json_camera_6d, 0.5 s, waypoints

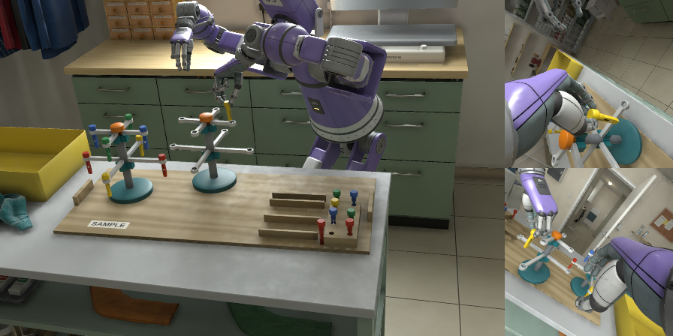R -225 -339 1969, 2 99 12, -19 12 -97, 46, tips 15 16 124, 24 77 125, 6 77 125, -10 40 66. L -77 -209 1819, -8 97 21, 85 18 -50, 13, tips 15 -34 124, 24 -64 125, 6 -62 125, -10 -43 56. Base. Camera 934, -9 -87 -48
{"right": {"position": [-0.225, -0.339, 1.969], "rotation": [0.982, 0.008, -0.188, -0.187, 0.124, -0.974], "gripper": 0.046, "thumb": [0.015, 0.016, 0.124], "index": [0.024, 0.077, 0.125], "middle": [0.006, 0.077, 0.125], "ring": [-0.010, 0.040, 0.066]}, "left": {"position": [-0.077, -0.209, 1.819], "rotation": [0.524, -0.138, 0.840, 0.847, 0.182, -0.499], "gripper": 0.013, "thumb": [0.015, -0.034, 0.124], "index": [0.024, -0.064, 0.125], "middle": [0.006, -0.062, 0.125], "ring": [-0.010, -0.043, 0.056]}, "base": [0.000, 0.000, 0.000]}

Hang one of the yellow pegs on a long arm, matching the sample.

{"right": {"position": [-0.225, -0.339, 1.969], "rotation": [0.982, 0.007, -0.188, -0.187, 0.122, -0.975], "gripper": 0.046, "thumb": [0.014, 0.016, 0.124], "index": [0.024, 0.078, 0.125], "middle": [0.006, 0.077, 0.125], "ring": [-0.010, 0.040, 0.065]}, "left": {"position": [-0.109, -0.196, 1.859], "rotation": [0.512, -0.136, 0.848, 0.854, 0.186, -0.485], "gripper": 0.000, "thumb": [0.016, -0.044, 0.121], "index": [0.023, -0.056, 0.123], "middle": [0.006, -0.058, 0.124], "ring": [-0.010, -0.042, 0.056]}, "base": [0.000, 0.000, 0.000]}
